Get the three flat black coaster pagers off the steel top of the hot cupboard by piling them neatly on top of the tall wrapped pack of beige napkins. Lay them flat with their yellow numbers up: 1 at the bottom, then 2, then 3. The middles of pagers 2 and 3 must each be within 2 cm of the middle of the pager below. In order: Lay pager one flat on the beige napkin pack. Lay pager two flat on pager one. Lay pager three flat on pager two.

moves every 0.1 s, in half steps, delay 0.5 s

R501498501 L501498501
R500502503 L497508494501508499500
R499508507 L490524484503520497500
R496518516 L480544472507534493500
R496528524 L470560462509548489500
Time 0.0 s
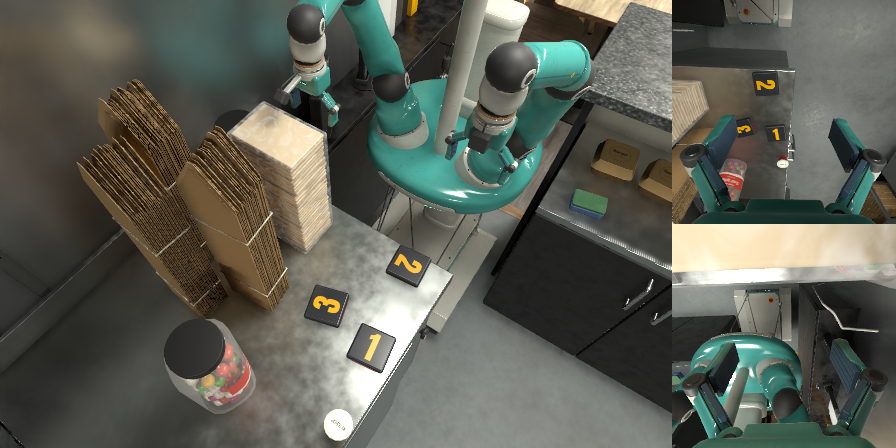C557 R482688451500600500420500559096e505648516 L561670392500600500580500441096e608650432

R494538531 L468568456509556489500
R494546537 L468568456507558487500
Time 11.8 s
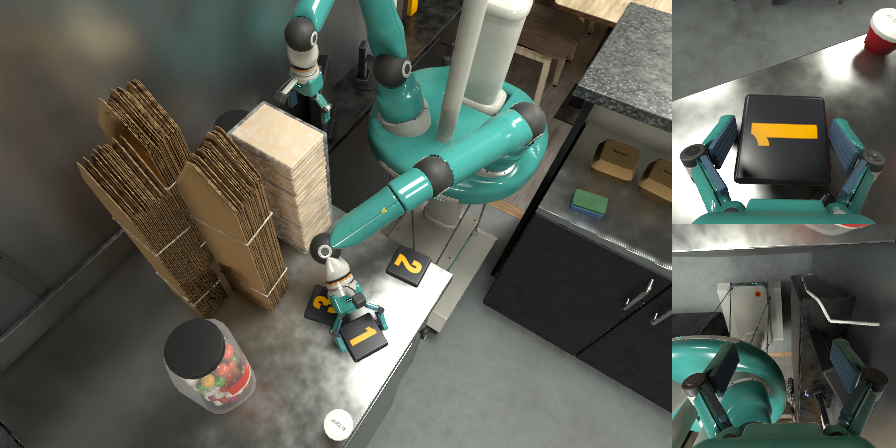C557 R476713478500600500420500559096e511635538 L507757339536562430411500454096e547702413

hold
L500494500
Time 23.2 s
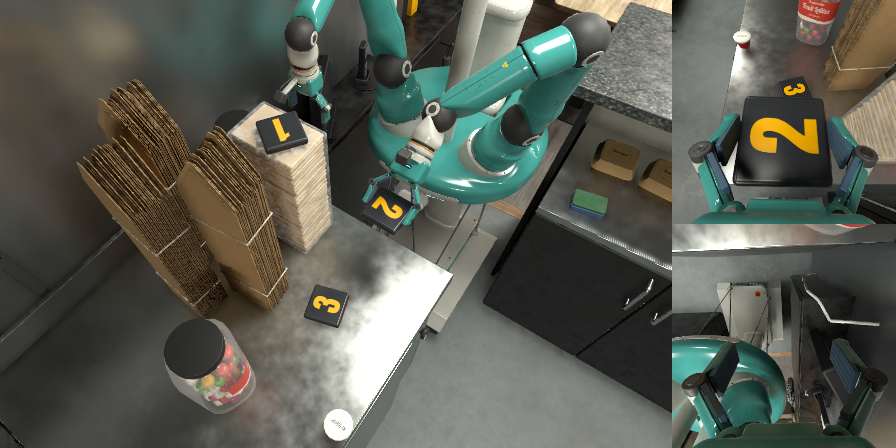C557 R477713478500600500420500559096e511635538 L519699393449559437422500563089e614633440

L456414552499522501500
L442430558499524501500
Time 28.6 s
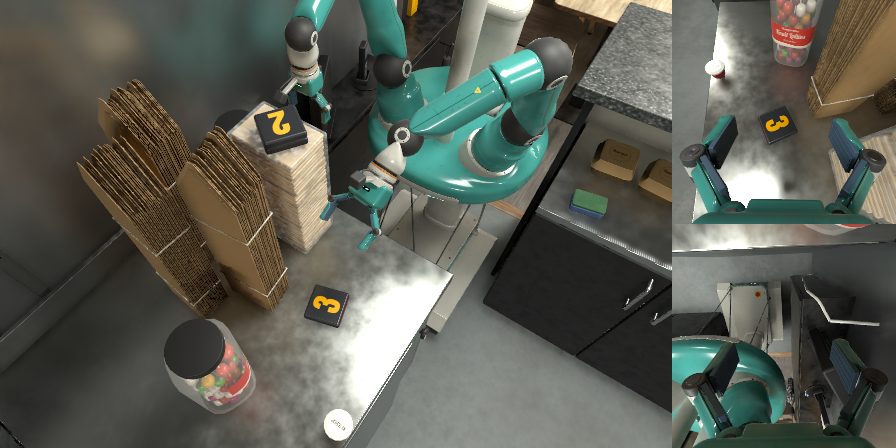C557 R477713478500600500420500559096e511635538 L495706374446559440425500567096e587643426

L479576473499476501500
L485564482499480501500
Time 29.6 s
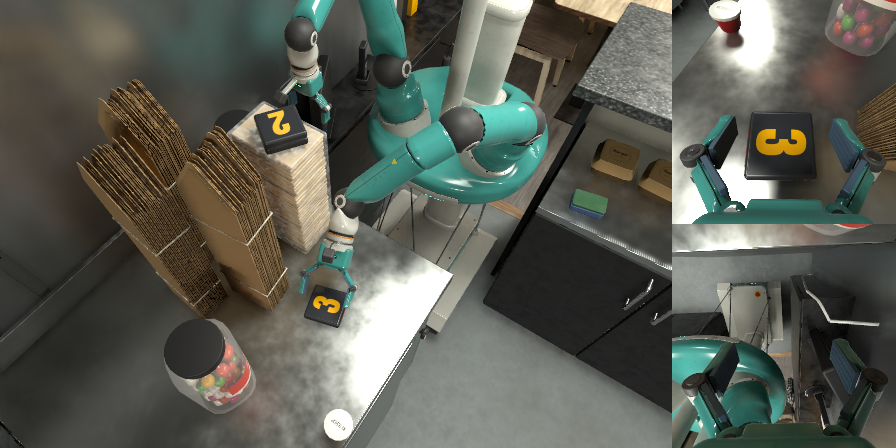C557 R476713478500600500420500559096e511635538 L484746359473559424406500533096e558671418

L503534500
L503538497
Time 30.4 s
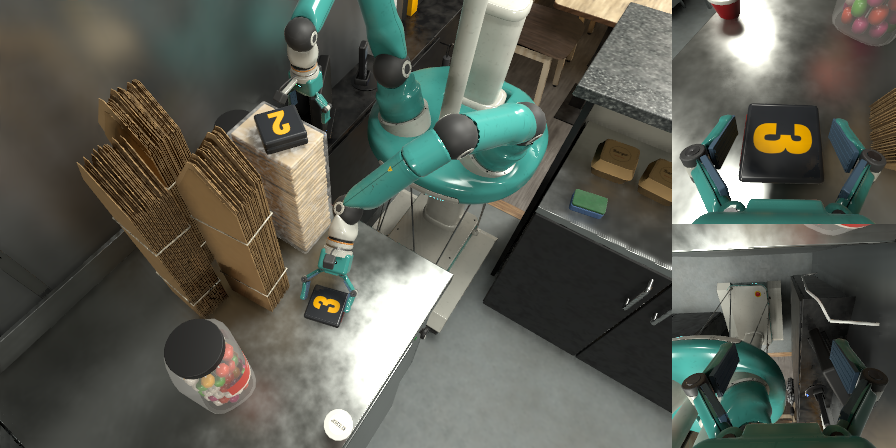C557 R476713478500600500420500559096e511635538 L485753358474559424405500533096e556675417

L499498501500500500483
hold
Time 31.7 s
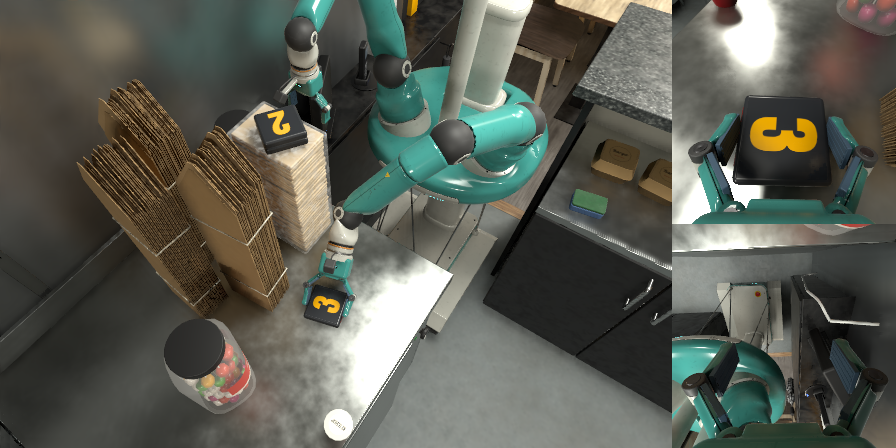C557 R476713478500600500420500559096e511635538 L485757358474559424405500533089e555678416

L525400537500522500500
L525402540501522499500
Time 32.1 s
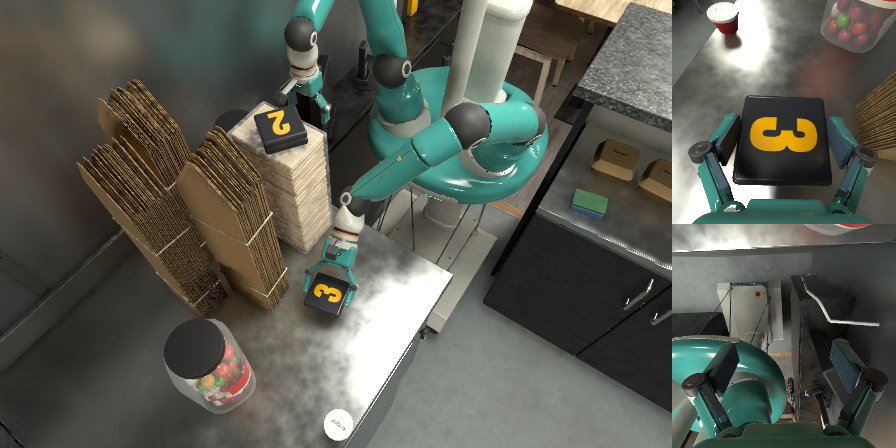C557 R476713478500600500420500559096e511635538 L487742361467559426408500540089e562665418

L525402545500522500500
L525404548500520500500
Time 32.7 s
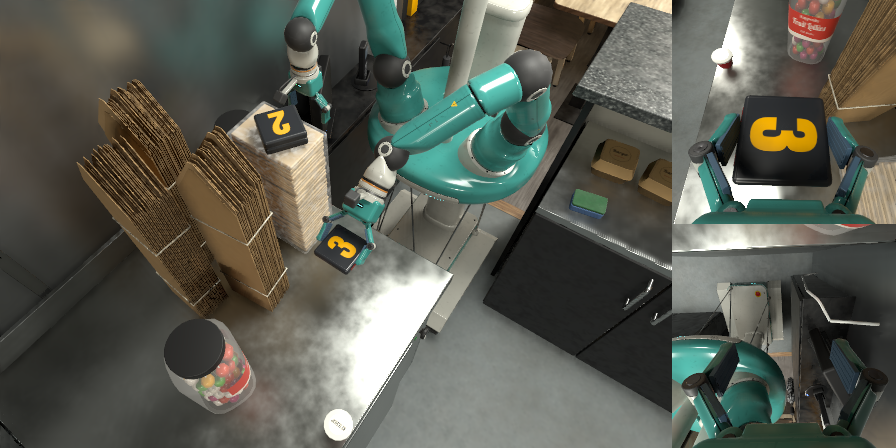C557 R476713478500600500420500559096e511635538 L495709374450558436422500562089e587643427

L513408561500520500500
L508410565500520500500
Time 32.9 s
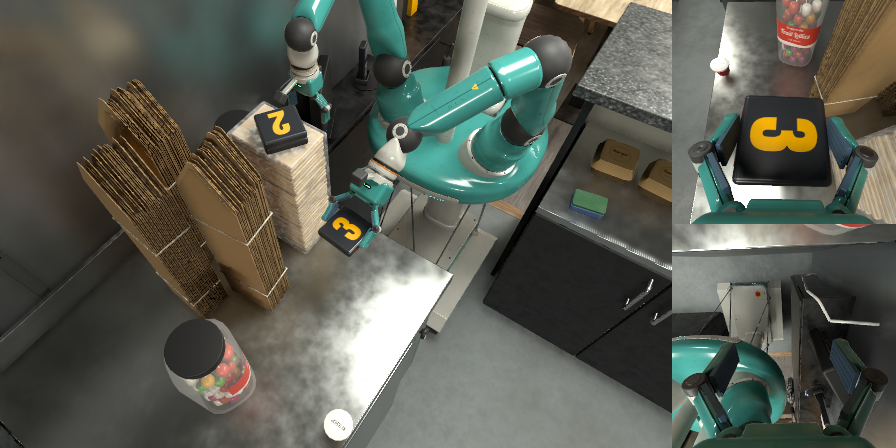C557 R476713478500600500420500559096e511635538 L498699379445558440427500568089e595639431

L500414568501520501500
L490418572503518500500
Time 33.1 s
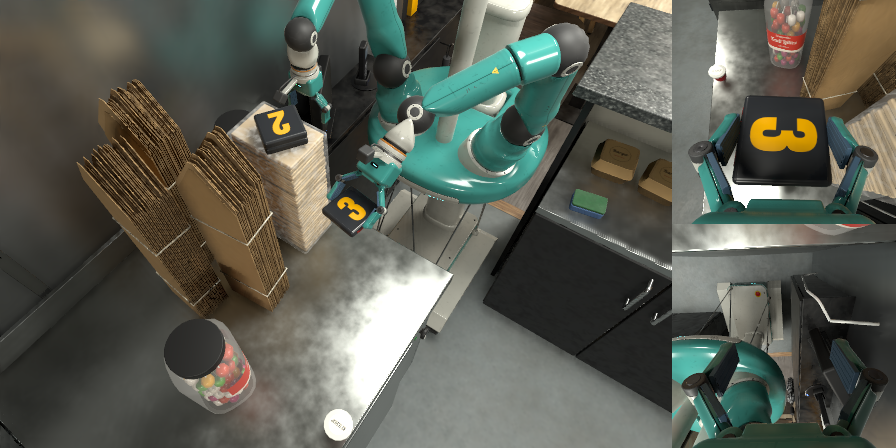C557 R477713478500600500420500559096e511635538 L501689385441559445432500573089e602636434

L471430576501518499500
L452448579500518500500
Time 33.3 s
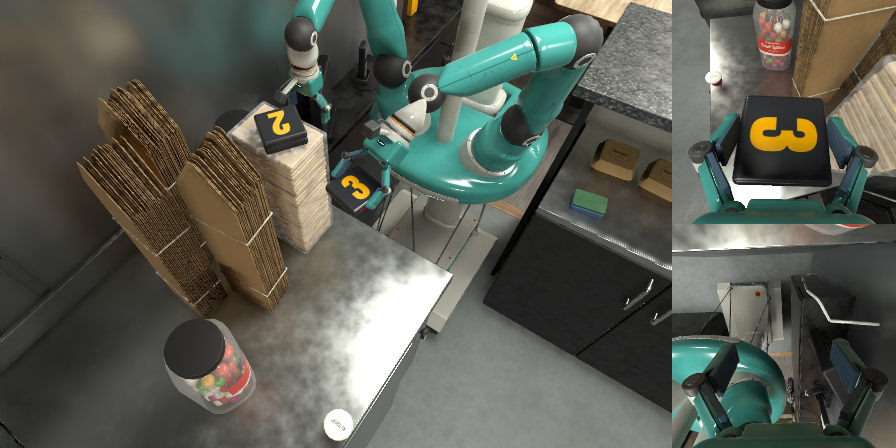C557 R477713478500600500420500559096e511635538 L502679391437558449438501578089e608634438

L429470573500518500500
L416488561500518500500
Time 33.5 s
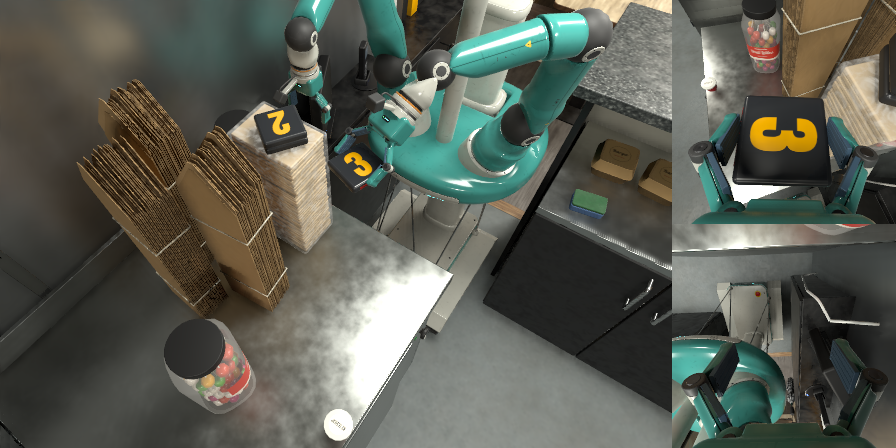C557 R477713478500600500420500559096e511635538 L504667400432558455445501584089e614633441

L419500541499514501500
L432506522500512503500
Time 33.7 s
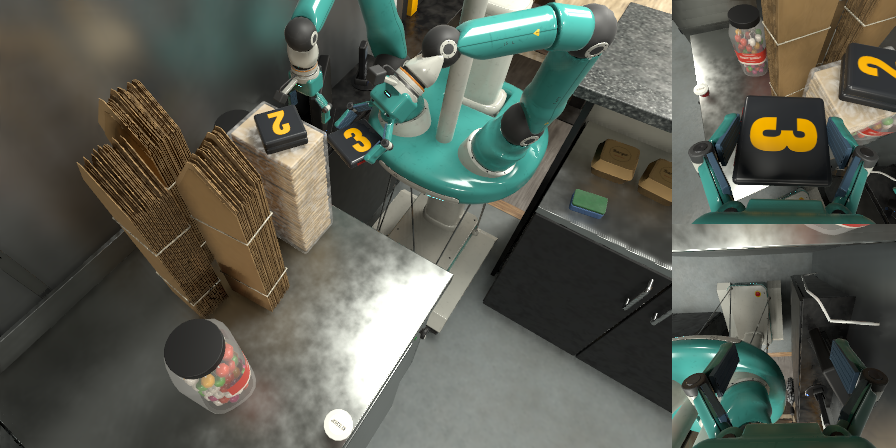C557 R477713478500600500420500559096e511635538 L502658408429559460451500587089e612632443

L450504510501510501500
L466502500
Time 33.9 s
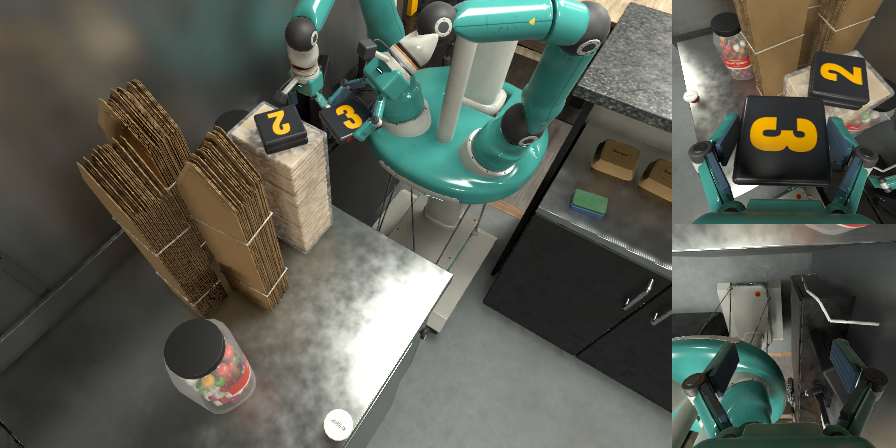C557 R477713478500600500420500559096e511635538 L496654416427559465457500590089e606632444

L483500497499502501500
hold
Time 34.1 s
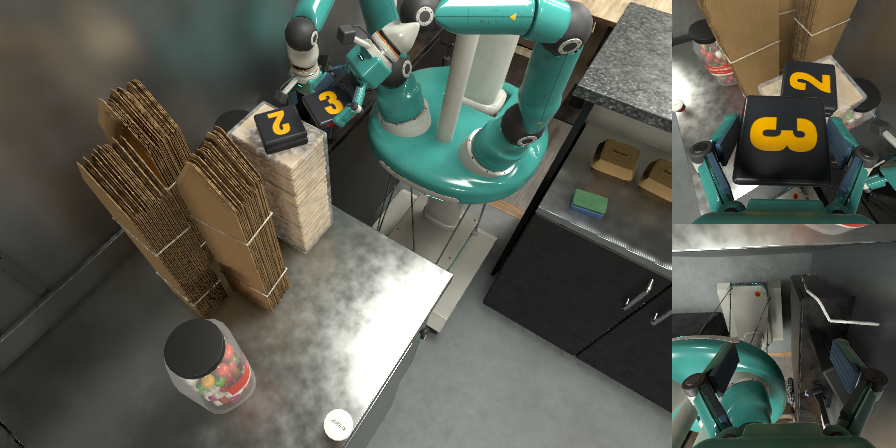C557 R477713478500600500420500559096e511635538 L488653421426560469462500592089e602633445

hold
L501496501
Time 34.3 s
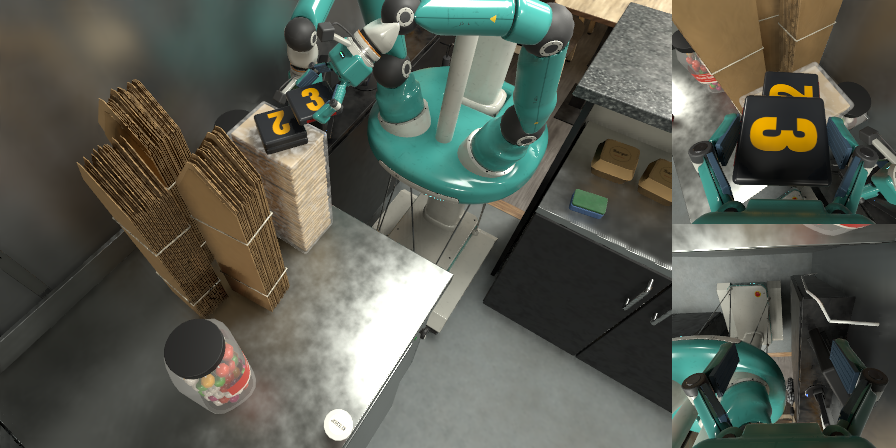C557 R476713478500600500420500559096e511635538 L479654424424559473467500594089e592635445

hold
L486500497
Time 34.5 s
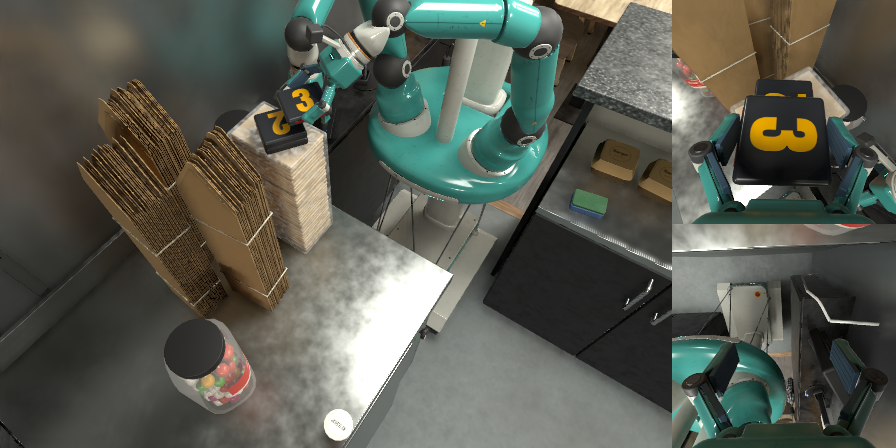C557 R476713478500600500420500559096e511635538 L476655424424559474468500595089e590636445

L463506489503500500500
L449514483
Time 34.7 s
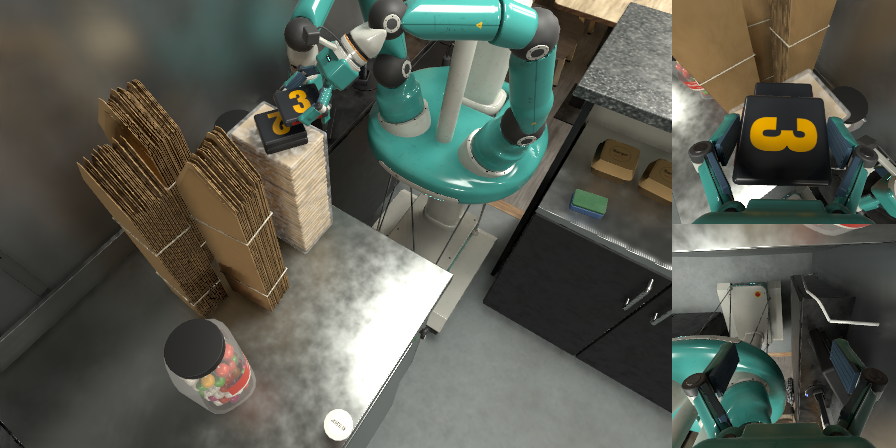C557 R476713478500600500420500559096e511635538 L476655424423559474468501595089e590635445

L452520483
L468518490
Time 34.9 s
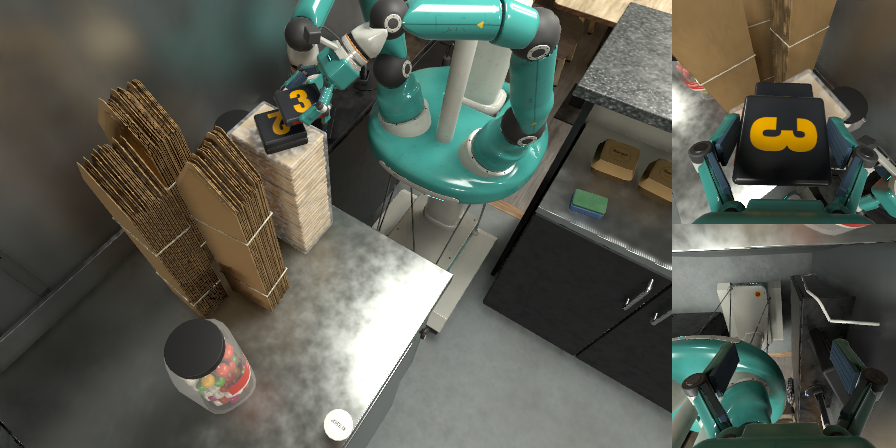C557 R477713478500600500420500559096e511635538 L476655424423559474468500595089e590635445

L486512497
L497506500
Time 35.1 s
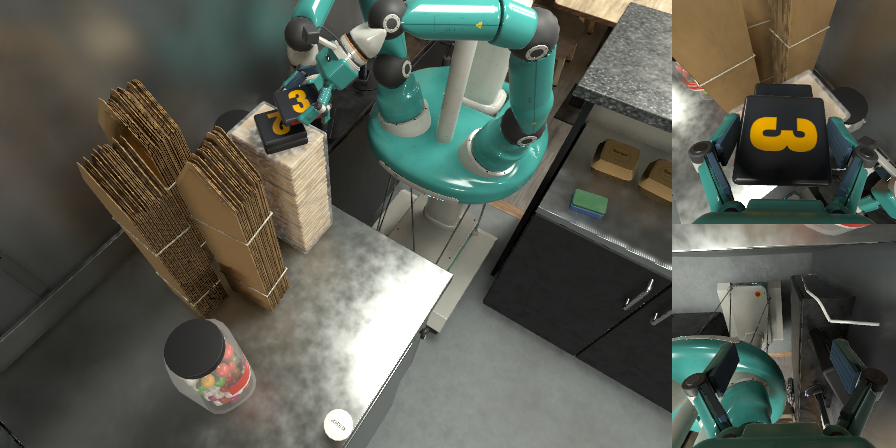C557 R477713478500600500420500559096e511635538 L474655423423559474468501595089e589636445

hold
hold
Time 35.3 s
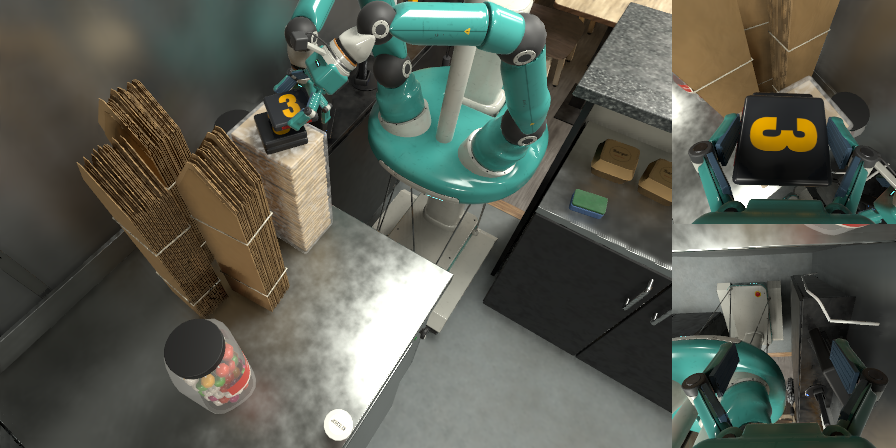C557 R477713478500600500420500559096e511635538 L469657421424560475468499595089e583638444

hold
hold
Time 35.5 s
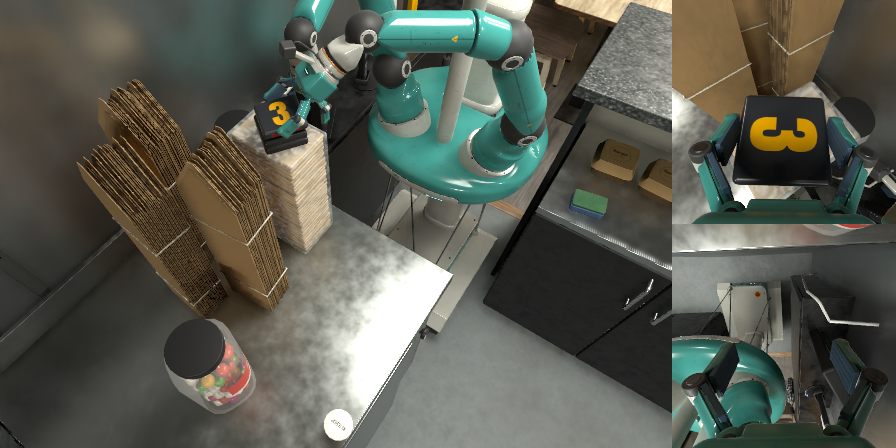C557 R476713478500600500420500559096e511635538 L465659420424560475468499595089e579640444

L501498501500500500510
hold
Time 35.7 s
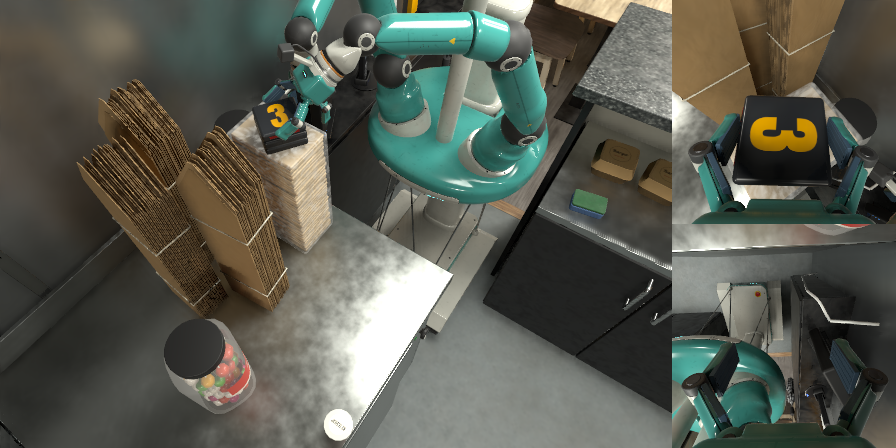C557 R477713478500600500420500559096e511635538 L464660420423559475468499595089e578640443

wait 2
L508484503
L521462507499500499500
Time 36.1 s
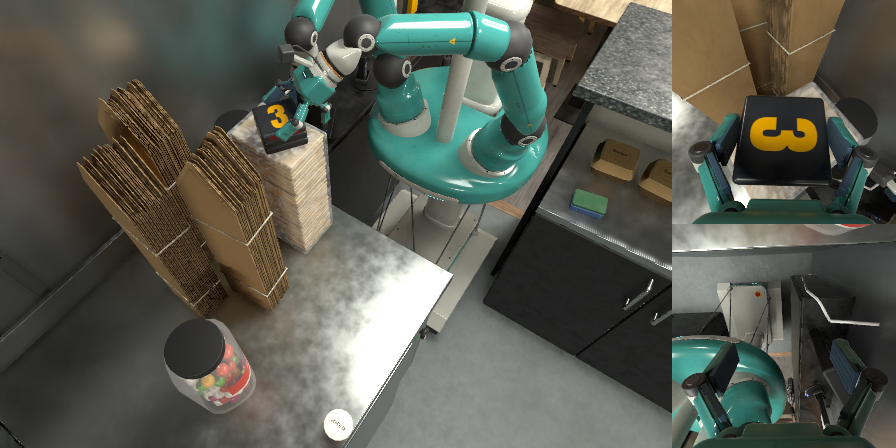C557 R477713478500600500420500559096e511635538 L464661420423559475468499595089e578640443

L540450514
L558450521
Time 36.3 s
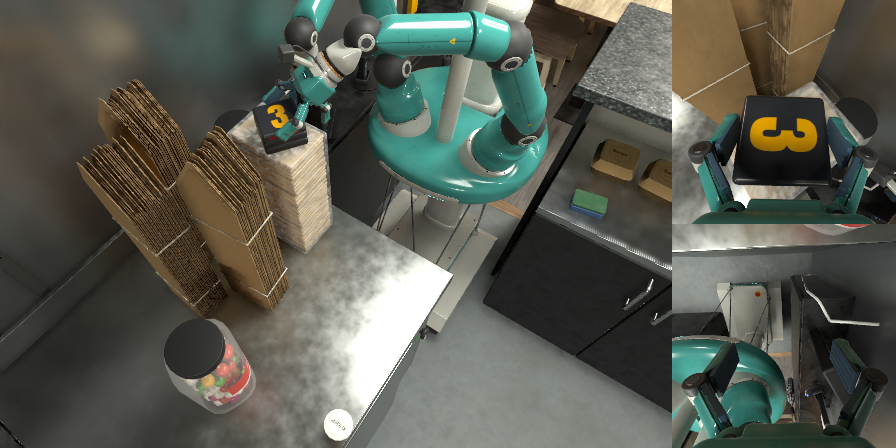C557 R476713478500600500420500559096e511635538 L464661420423559475468499595092e579640443

L573462526
L583474527
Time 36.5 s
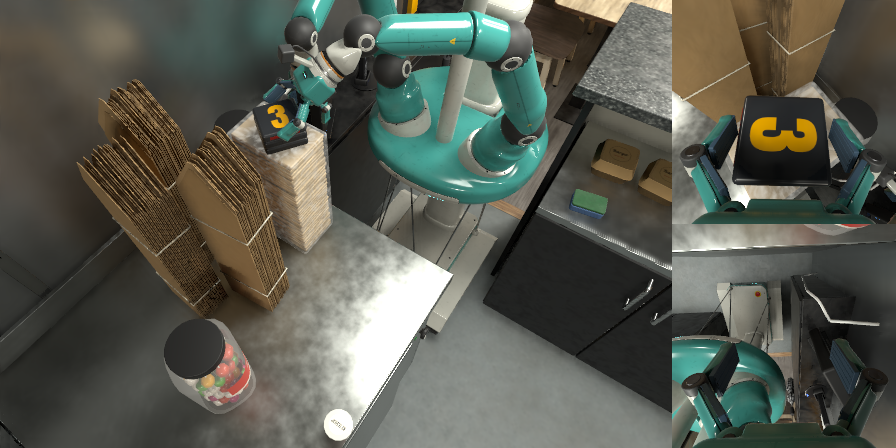C557 R477713478500600500420500559096e511635538 L464661420423559475468499595096e579640443

L578484524
L561490519
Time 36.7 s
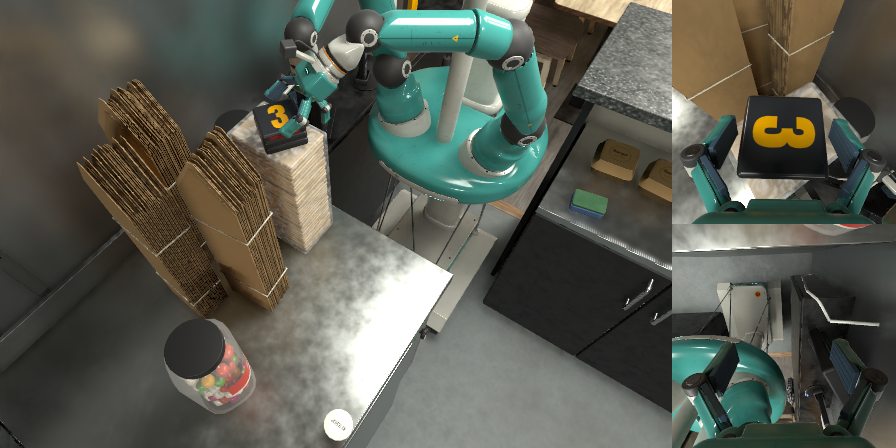C557 R476713478500600500420500559096e511635538 L467656421424559474468500595096e582639444

L535496513
L514498506
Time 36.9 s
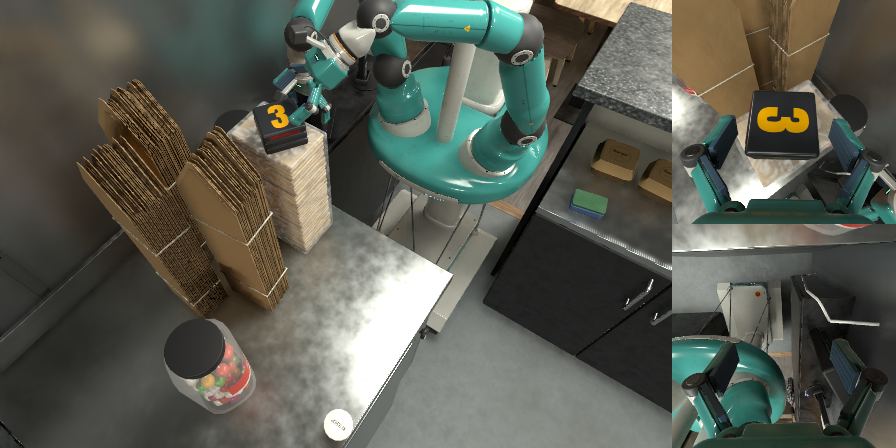C557 R476713478500600500420500559096e511635538 L472652423424559474468500595096e585637445

hold
hold
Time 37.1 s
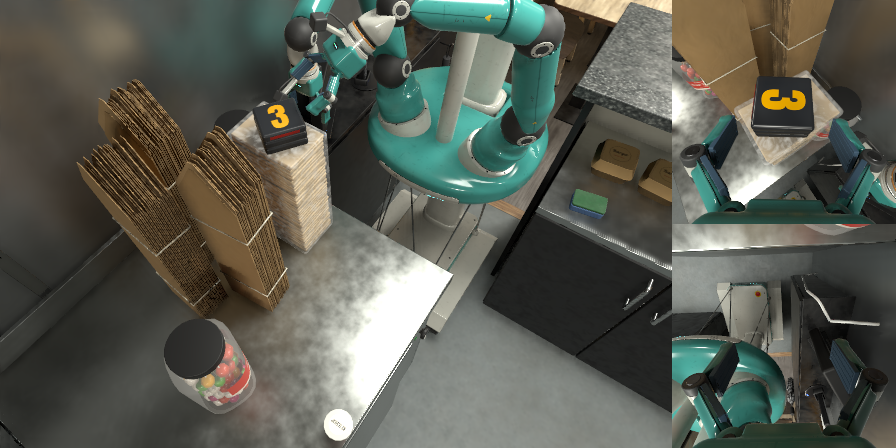C557 R477713478500600500420500559096e511635538 L481649426423559474468500595096e595634446

L500498500
hold
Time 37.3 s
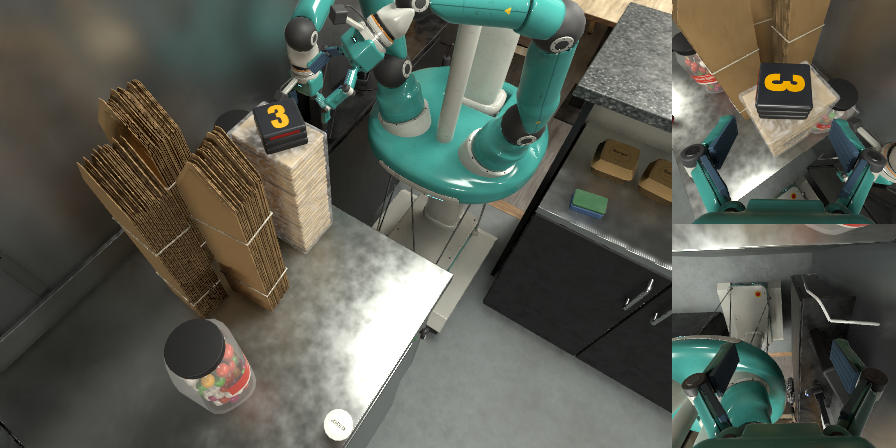C557 R477713478500600500420500559096e511635538 L490648428423559474468500595096e604632446

hold
hold
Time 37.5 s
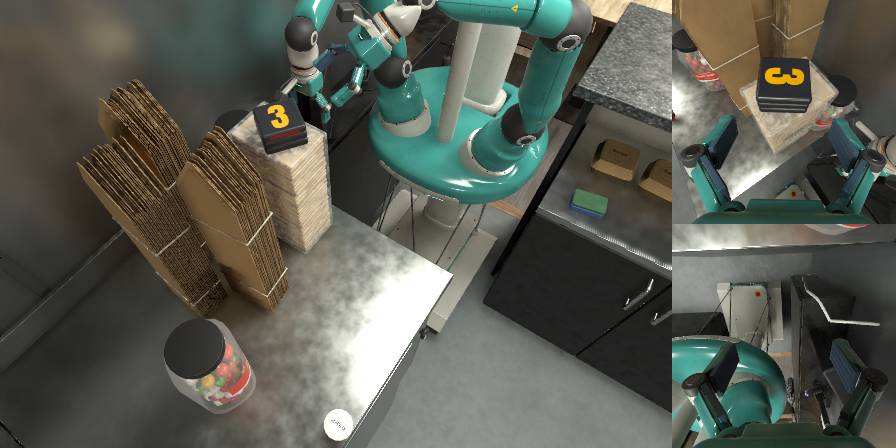C557 R477713478500600500420500559096e511635538 L490648428424559474468500595096e604632446

hold
hold
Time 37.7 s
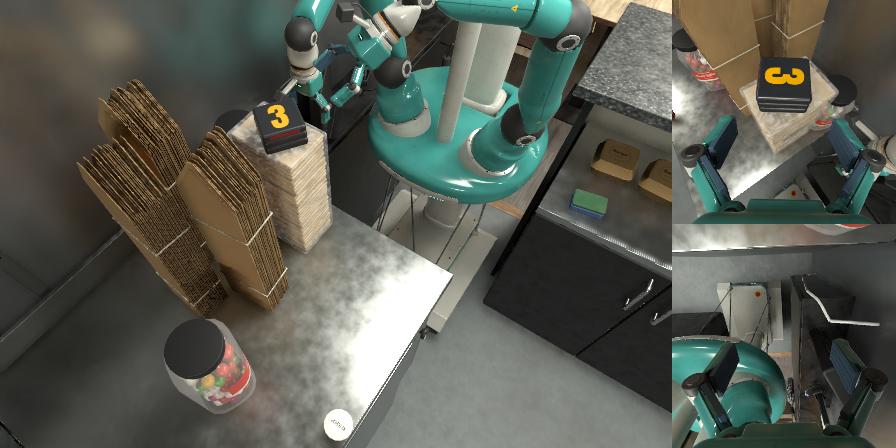C557 R476713478500600500420500559096e511635538 L490648428424559474468500595096e604632446

hold
hold
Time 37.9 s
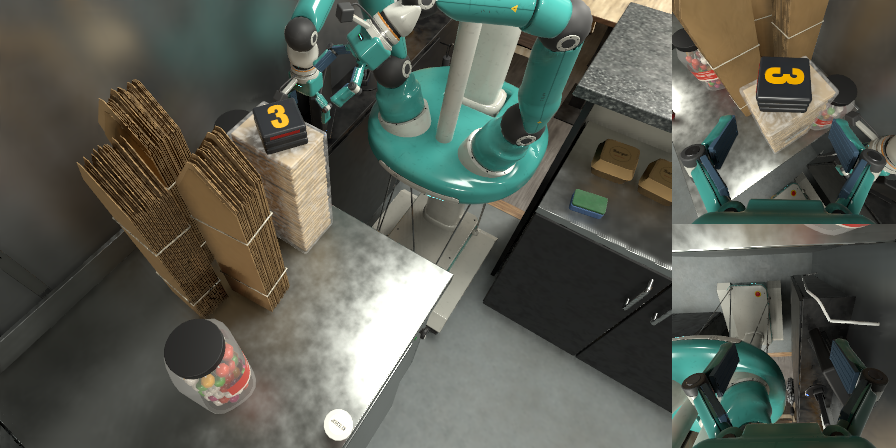C557 R477713478500600500420500559096e511635538 L490648428424559474468500595096e604632446

hold
hold
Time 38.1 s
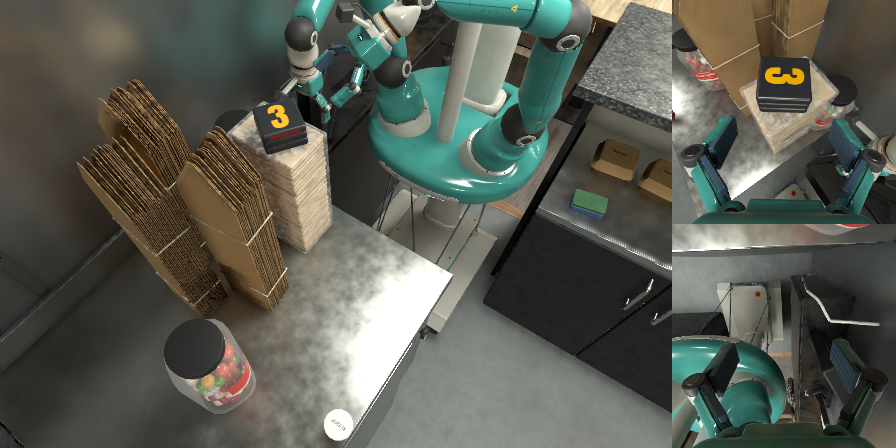C557 R477713478500600500420500559096e511635538 L490648428424559474468500595096e604632446

hold
hold
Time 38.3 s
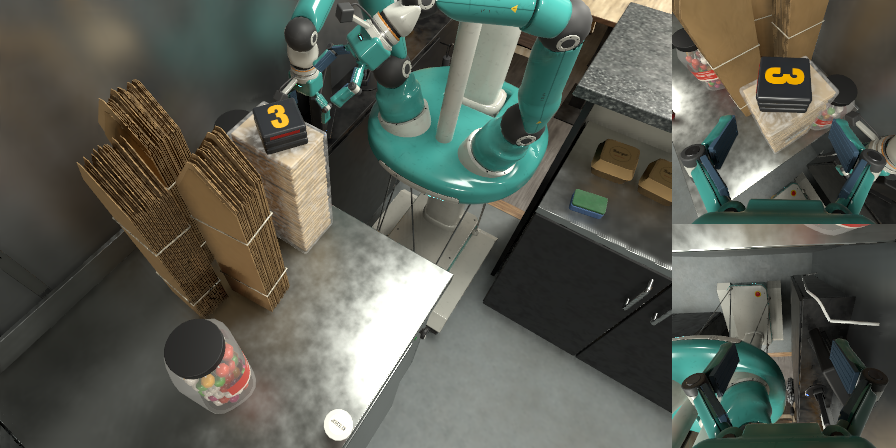C557 R477713478500600500420500559096e511635538 L490648428424559474468500595096e604632446

done
